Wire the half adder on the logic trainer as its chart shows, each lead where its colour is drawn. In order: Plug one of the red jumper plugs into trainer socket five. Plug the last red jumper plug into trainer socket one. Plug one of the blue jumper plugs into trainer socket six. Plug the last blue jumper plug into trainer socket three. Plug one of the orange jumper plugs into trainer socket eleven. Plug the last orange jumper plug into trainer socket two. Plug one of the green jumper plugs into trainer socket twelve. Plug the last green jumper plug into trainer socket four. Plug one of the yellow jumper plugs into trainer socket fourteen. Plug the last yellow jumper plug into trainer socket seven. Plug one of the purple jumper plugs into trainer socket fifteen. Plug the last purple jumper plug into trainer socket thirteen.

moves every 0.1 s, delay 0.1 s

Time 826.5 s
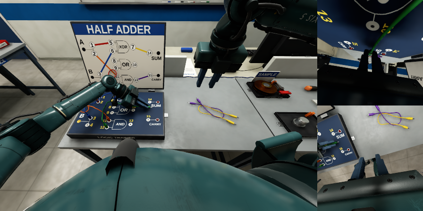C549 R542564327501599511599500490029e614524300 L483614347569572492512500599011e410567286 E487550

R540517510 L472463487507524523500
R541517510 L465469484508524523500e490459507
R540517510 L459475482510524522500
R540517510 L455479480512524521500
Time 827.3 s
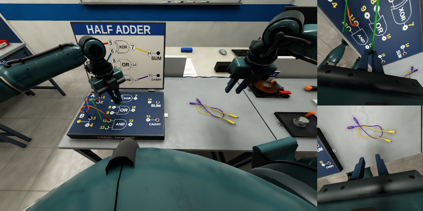C549 R577580336501599510599501490029e629536276 L450591332504600497575499567011e392541281 E487550

R523509506 L454499486519525512500
R514505503 L455509488520525510500
R506503502 L455519490521525508500
L457526491521525506500
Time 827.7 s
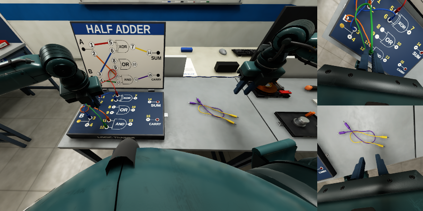C549 R586583338501599511599501490029e630537272 L430592326491595529594499533011e375541259 E487550

R500500500 L463532494521524503500
L470536496520522501500
L480531497516518500500
L489524498512513500500
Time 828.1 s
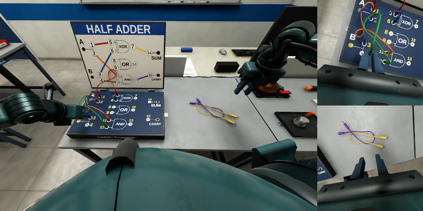C549 R586583338501599511599500490029e630537272 L415606322501582557600500498011e368546233 E487550

L496513500506506500500
hold
hold
hold
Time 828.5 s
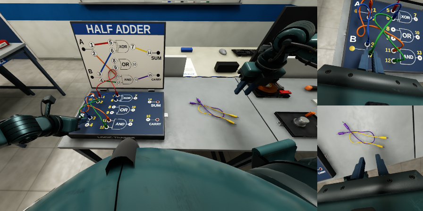C549 R586583338501599511599500490029e630537272 L413611322506577563599501490011e368546230 E487550

hold
hold
L498501500500500499500
L495503499
L494507499
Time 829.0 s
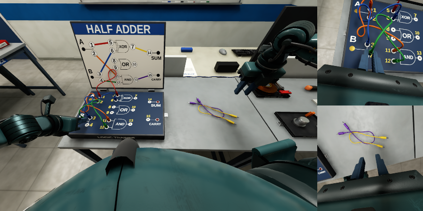C549 R586583338501599511599500490029e630537272 L412611322507577563599500490011e367546229 E487550

L497511499
L500513500
L501514500
L500512500
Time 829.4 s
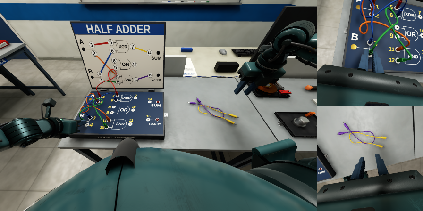C549 R586583338501599511599500490029e630537272 L411616322507577563599500490011e368548229 E487550

L500512499
L500507500
L500508500
L500510500
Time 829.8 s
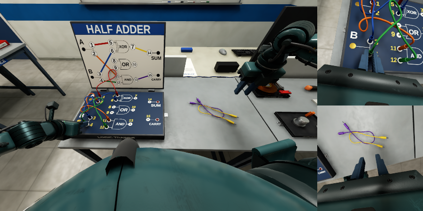C549 R586583338501599511599500490029e630537273 L411619322507577564599500490011e368549230 E487550

L500510499
L500509498
L500511498
L500512497
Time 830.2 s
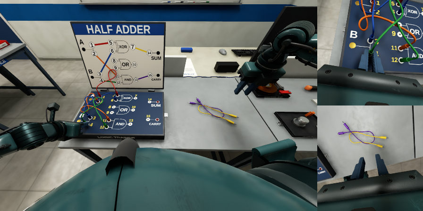C549 R586583338501599511599500490029e630537273 L411619322506576565599501489011e368549230 E487550

L500513496
L500514496
hold
L500515496
hold
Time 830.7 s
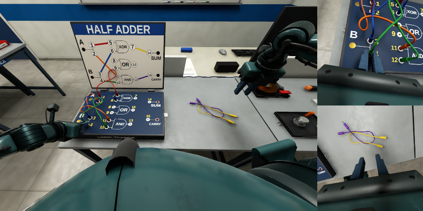C549 R586583338501599511599500490029e630537273 L411619322507575566599501489011e368550230 E487550

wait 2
L499509498
L499504501
L498500502
L498498503
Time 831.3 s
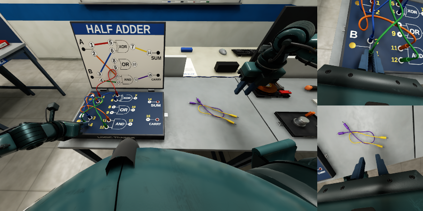C549 R586583338501599511599500490029e630537272 L411619322507577563599500489011e368549230 E487550

L498497503
hold
hold
R500501500500500500520 L499499501500499500519
L500501500
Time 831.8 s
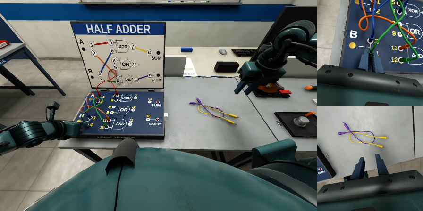C549 R586583338501599511599500490029e630537272 L411619322507578563599499489011e368549230 E487550

hold
L500501499
L500495497
R500500500 L499489495
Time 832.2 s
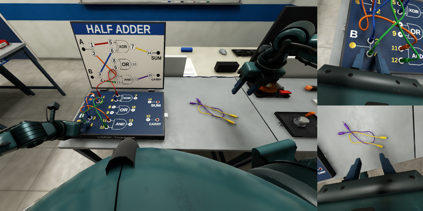C549 R586583338501599511599500490049e630537272 L411619321507578563600499490030e368549230 E487550

L499484493
R499501500499499500500 L499481492
R497504498498497500500 L499477493500500501500
R494509496495494500500 L499474495
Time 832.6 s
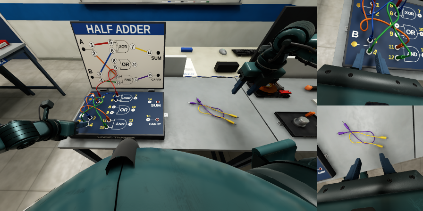C549 R586584337501600509600500491049e630537273 L411610318506578563600500490030e367545225 E487550

R488517492490489500500 L499465497
R481526488485483499500 L499456500
R477532485481479498500e487495533 L499456502
R475535484479477497500e481495541 L499461504e499491498
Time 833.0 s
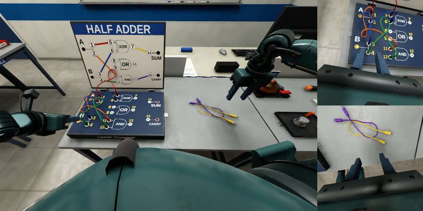C549 R578595333503599488599499515049e626536283 L410593318506578563600500490030e367541221 E487550

R474536483479477495500e474499545 L499467506500501500500e499494503
R474536483480476492500 L499472506
R474534484481476491500 L498473507
R474534485482478490500 L498475507500500501500
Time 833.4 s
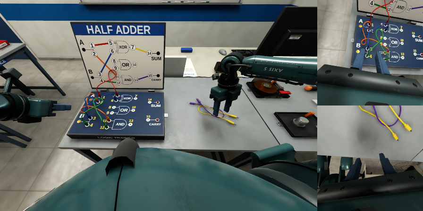C549 R568608326519592465589499546049e612538304 L410581320507578563599500489030e367539222 E487550

R480527488486483491500 L498480505
R486519491491487493500 L499486503
R493509496496493497500 L500492501
R497503499
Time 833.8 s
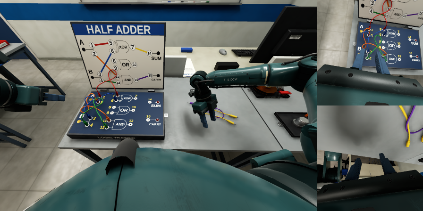C549 R561619321539580455575500566049e599543315 L409573322506578563599500489030e367538224 E487550

hold
hold
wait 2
B501498500
B503493500
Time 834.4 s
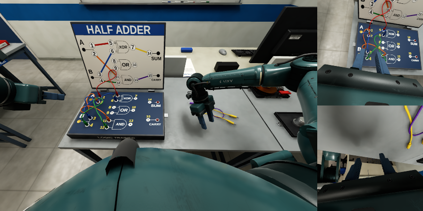C549 R560619321539580455575500566049e599543315 L409573322506578563599500489030e367538225 E487550

B506485500
B509478500
B511473500
B512470500
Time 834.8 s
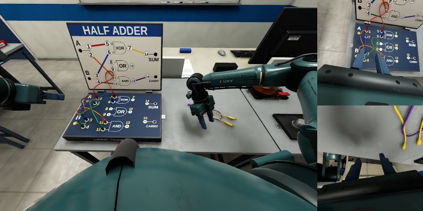C549 R560619321539580455575500566049e599543315 L409573322506578563599500489030e367538224 E487550

B513469500
B513469500
B511472500
B509478500
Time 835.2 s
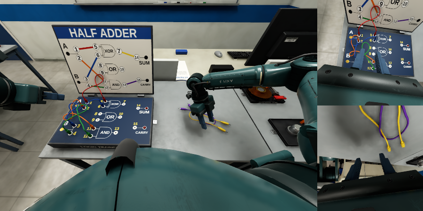C549 R560619321539580455575500566049e600543315 L409573322506578563599500489030e368538225 E487550

B506485500
L499500500 B503493500
hold
hold
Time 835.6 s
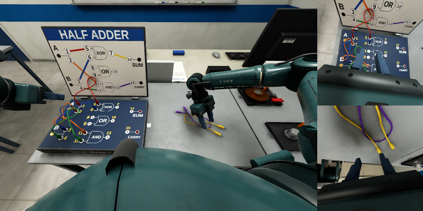C549 R560619321539580455575500566049e599543315 L409573322506578563599500490030e367538224 E487550

hold
hold
hold
E492500
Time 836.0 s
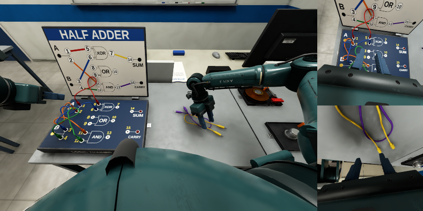C549 R560619321539580455575500566049e599543315 L409573322506578563599500489030e367538224 E487550

E476500
E463500
E465500
hold
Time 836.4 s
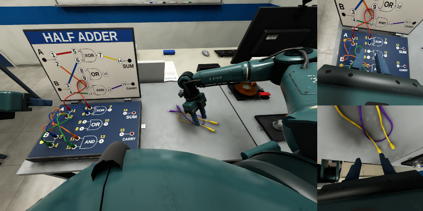C549 R549619328544580460567500575049e589543326 L399573310499578563600500501030e369538208 E480550

hold
hold
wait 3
R501500500
R507501500498497497500
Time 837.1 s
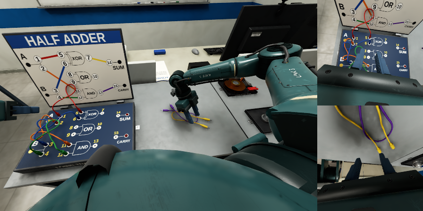C549 R546619329546580462564500577049e585543329 L397573307497578563600500505030e370538204 E478550

R514502500495493493500
R520503501493489490500
R523504501492487489500
R517506501494490490500
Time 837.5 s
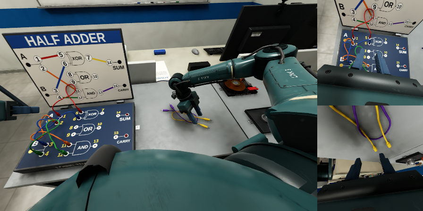C549 R554620330561570463552500585049e582545330 L397573307497578563600500505030e370538204 E478550

R508507500496493493500
R502504500498496496500
hold
R500500500
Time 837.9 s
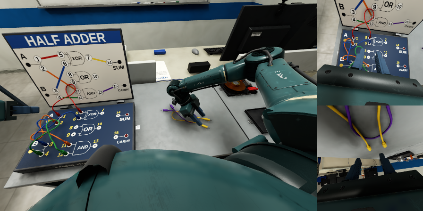C549 R556622330568564464546500589049e579547331 L397573307497578563600500505030e369538204 E478550

hold
R501501500500500500480
R505505498
R509510495
R511513494500500501500
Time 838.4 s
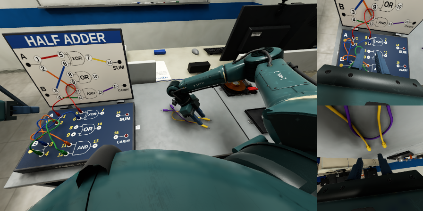C549 R558623329569564464546500589032e580548331 L397573307497578563600500505030e370538204 E478550

R511514494
R508514495
R505514497
R502512499
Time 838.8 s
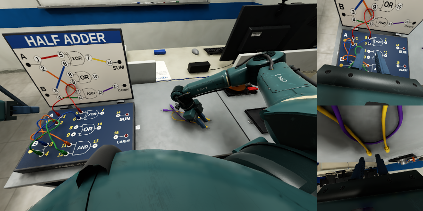C549 R562630327568564464546500589029e582550329 L397573307497578563600500505030e369538204 E478550

R500508500
R500504500
hold
hold
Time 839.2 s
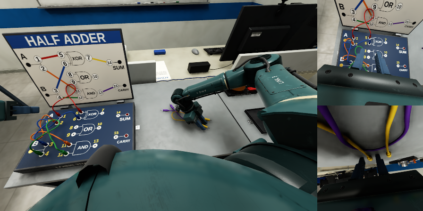C549 R562632327568564465546500589030e581551330 L397573307497578563600500505030e370538204 E478550

R500502500500500501470
hold
hold
hold
hold
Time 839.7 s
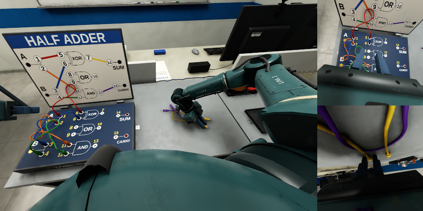C549 R562632327568564465546500589011e581551330 L397573307497578563600500505030e370538204 E478550

hold
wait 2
R501488499501501503500
R501473500502502505500
R501459501504503508500
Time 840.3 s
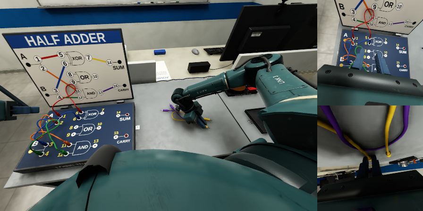C549 R562628327566566465547500588010e586547328 L397573307497578563600500505030e370538204 E478550

R500452501505504509500
R500450501506504510500
R500450501507504512500e532476478 Le499500500
R500450501508505513500
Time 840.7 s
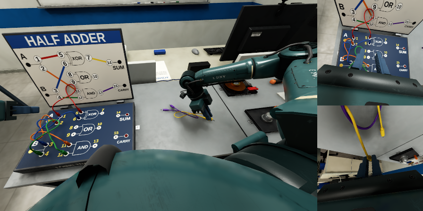C549 R562608327553578468551500586010e600537320 L397573307497578563600500505030e370538204 E478550

R499450502509506514500
R498451503511507516500
R497451504513508518500
R496452504515509520500
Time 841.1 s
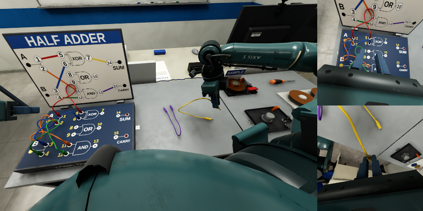C549 R561586328530593478559500580010e613533306 L397573307497578563600500505030e370538204 E478550

R494453506518509522500
R493456507520510523500
R493457507521510522500
R494456505517507516500
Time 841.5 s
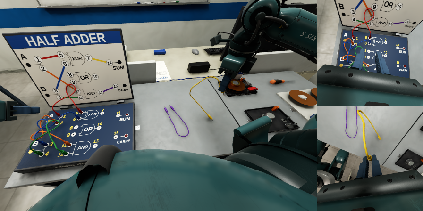C549 R558564331492599508572500570010e623536291 L397573307497578563600500505030e369538204 E478550

R493455503511504511500
R488462499504500504500
R483471495498496498500
R480482493494493494500
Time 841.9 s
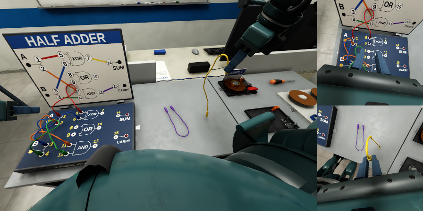C549 R554549331484597517573500568010e620532296 L397573307497578563600500505030e369538204 E478550

R478489492493492493500e482478527
R480495493497494498500
R483497495502497502500
R483499495501497502500
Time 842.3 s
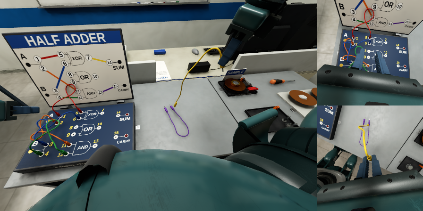C549 R546544328488599510566500575010e615525303 L397573307497578563600500505030e370538204 E478550

R481500494498496498500
R479500493495493494500
R479499492493492492500
R483499492494493493500
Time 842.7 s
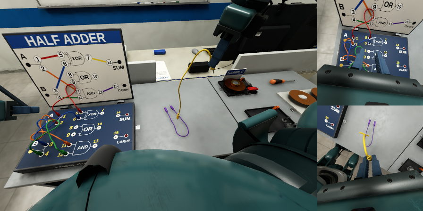C549 R537544325493600505560500580010e606519311 L397573307497578563600500505030e370538204 E478550

R488500494496495495500
R495500497e493492503
hold
hold
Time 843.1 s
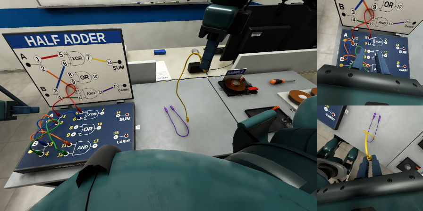C549 R533543323499600500555501583010e602516314 L397573307497578563600500505030e370538204 E478550

R500500501500500500500
hold
R500500500
hold
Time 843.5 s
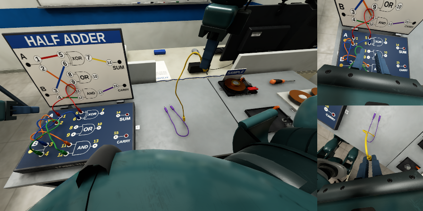C549 R533543323499600500555501583010e602516314 L397573307497578563600500505030e370538204 E478550

hold
hold
hold
hold
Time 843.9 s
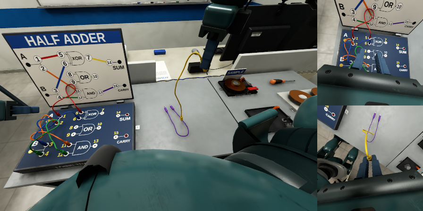C549 R533543323499600500555501583010e602516314 L397573307497578563600500505030e369538204 E478550

hold
hold
hold
hold
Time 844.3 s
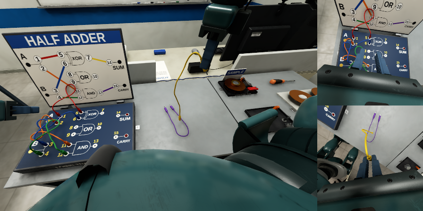C549 R533543323499600500555501583010e602516314 L397573307497578563600500505030e369538204 E478550

hold
hold
hold
hold
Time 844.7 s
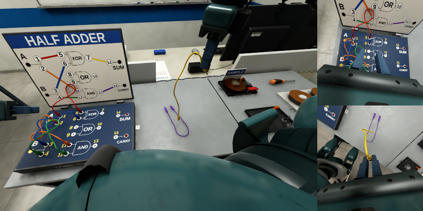C549 R533543323499600500555501583010e602516314 L397573307497578563600500505030e369538204 E478550

hold
hold
hold
hold
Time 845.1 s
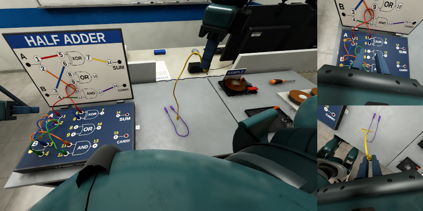C549 R533543323499600500555501583010e602516314 L397573307497578563600500505030e369538204 E478550

hold
hold
hold
hold
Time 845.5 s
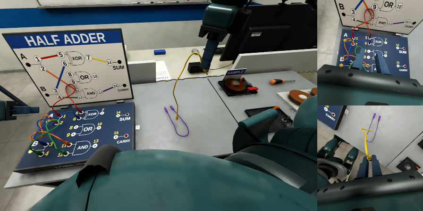C549 R533543323499600500555501583010e602516314 L397573307497578563600500505030e369538204 E478550

hold
hold
hold
hold
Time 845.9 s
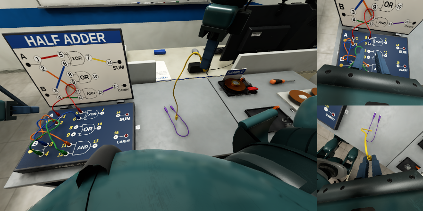C549 R533543323499600500555501583010e602516314 L397573307497578563600500505030e369538204 E478550

hold
hold
hold
hold
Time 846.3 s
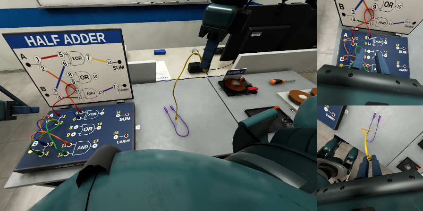C549 R533543323499600500555501583010e602516314 L397573307497578563600500505030e369538204 E478550

R497509500
R494518500
R492527501501501501500
R491532501
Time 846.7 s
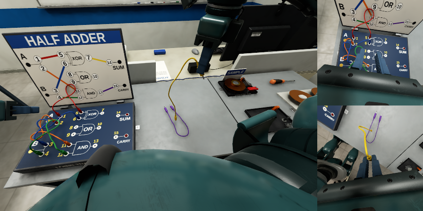C549 R530552324498600501556500583010e602518315 L397573307497578563600500505030e370538204 E478550

R490535500501502502500
R490535500501502502500
R490535501501502502500
R489534501e496506505
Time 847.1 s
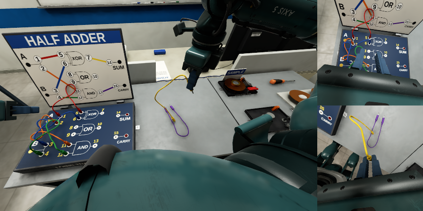C549 R526566324496600502558501582010e602523317 L397573307497578563600500505030e369538204 E478550

R485532501502502502500
R480530502503504503500
R471527504504506505500
R461523506505507507500
